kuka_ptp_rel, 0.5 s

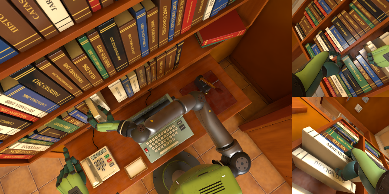R joints 106 2 -67 90 35 -62 -29, 577 184 1449, 100 -2 -4, 1 100 -5, 16, tips 16 33 123, 21 65 125, 4 64 124, -12 63 121, -28 63 109. L joints 121 75 -53 119 69 -76 41, 428 340 1528, 81 -2 -59, -59 2 -81, 0, tips 33 -78 95, 28 -109 121, 5 -40 64, -10 -38 59, -22 -37 55. Camera 264 84 2252, 28 -13 -95, -56 -83 -6

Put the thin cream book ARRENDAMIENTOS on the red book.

R: PTP_REL {A1 9.55, A2 -3.19, A3 4.23, A4 -9.83, A5 22.53, A6 -8.81, A7 0.48}
R: GRIP(1.3)
R: SET_thumb({thumb_x -1.6, thumb_y -2.1, thumb_z 0.7})
R: SET_index({index_x 0.4, index_y 1.1, index_z 0.3})
L: PTP_REL {A1 -0.01, A2 -0.08, A3 -0.03, A4 -0.01, A5 -0.06, A6 -0.02, A7 0.03}
